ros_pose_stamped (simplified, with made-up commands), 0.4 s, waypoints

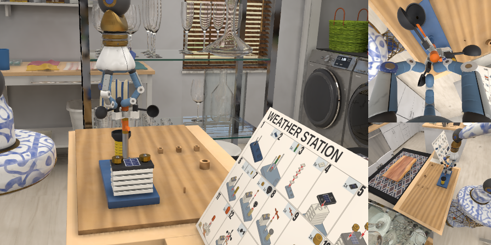R 386 -146 1100, 1 -1 -100, 47 -88 1, 19, tips 0 -18 132, 15 8 131, -15 9 131. Base. Camera 281 -1132 1336, 26 93 -27, 96 -26 3
pose: {position: {x: 0.3864, y: -0.1464, z: 1.0997}, orientation: {x: 0.970, y: 0.244, z: 0.003, w: 0.006}}
gripper: {position: 0.0192}
thumb: {thumb_x: 0.0000, thumb_y: -0.0183, thumb_z: 0.1316}
index: {index_x: 0.0153, index_y: 0.0081, index_z: 0.1313}
middle: {middle_x: -0.0148, middle_y: 0.0087, middle_z: 0.1315}
base: {forward: 0.0000, left: 0.0000, turn_left: 0.000}

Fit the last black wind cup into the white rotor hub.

pose: {position: {x: 0.3863, y: -0.1295, z: 1.1430}, orientation: {x: 0.970, y: 0.244, z: 0.003, w: 0.006}}
gripper: {position: 0.0389}
thumb: {thumb_x: 0.0000, thumb_y: -0.0290, thumb_z: 0.1336}
index: {index_x: 0.0254, index_y: 0.0147, index_z: 0.1328}
middle: {middle_x: -0.0255, middle_y: 0.0147, middle_z: 0.1330}
base: {forward: 0.0000, left: 0.0001, turn_left: 0.000}
